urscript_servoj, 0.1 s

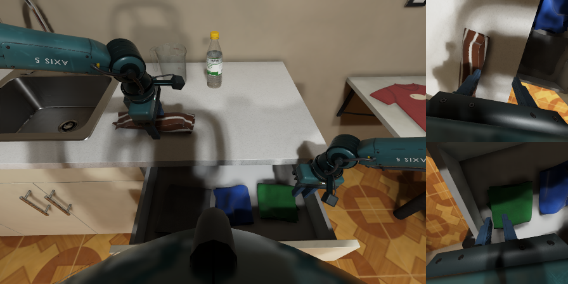R joints 86 56 -124 105 -99 48 -129, 403 -264 846, 3 14 -99, 0 99 14, 23. L joints 110 34 -122 99 -87 58 -28, 521 154 1022, 24 -5 -97, -97 1 -24, 70. Torso joints 477. Base. Head 0 48. Camera 108 0 1403, 67 0 -74, 0 -100 0
servoj([1.4983, 0.9783, -2.1558, 1.8242, -1.7241, 0.8323, -2.2543]) # right
rq_move(203) # right
servoj([1.9185, 0.5948, -2.1333, 1.7232, -1.5268, 1.0185, -0.4954]) # left
rq_move(94) # left
set_torso([0.477])
set_base([0.000, 0.000, 0.0000])
set_head([0.0016, 0.8375])

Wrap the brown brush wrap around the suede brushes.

servoj([1.5773, 1.0003, -2.1763, 1.8739, -1.6980, 0.8772, -2.2471]) # right
rq_move(193) # right
set_head([0.0020, 0.8358])
